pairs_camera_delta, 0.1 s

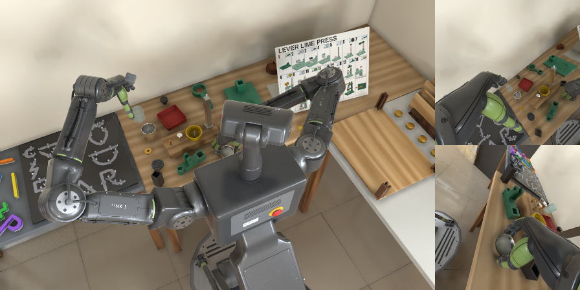R 38 24 1538, 2 55 83, -100 9 -3, 56, tips 15 12 124, 24 84 126, 6 80 126, -10 41 66, -22 39 60. L -273 -137 1182, 28 50 82, 15 82 -55, 96, tips 15 12 123, 21 -106 124, 4 -106 125, -13 -107 122, -28 -104 102. Base. Camera 1309, -3 -56 -83

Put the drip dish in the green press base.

R: position x=+0 y=+0 z=+0 grip=-1 thumb thumb_x=+0 thumb_y=-1 thumb_z=+0 index index_x=+0 index_y=-4 index_z=+0 middle middle_x=+0 middle_y=+1 middle_z=-1 ring ring_x=+0 ring_y=+0 ring_z=+0 little little_x=+0 little_y=+0 little_z=+0 | base forward=+0 left=+0 turn_left=+0.0
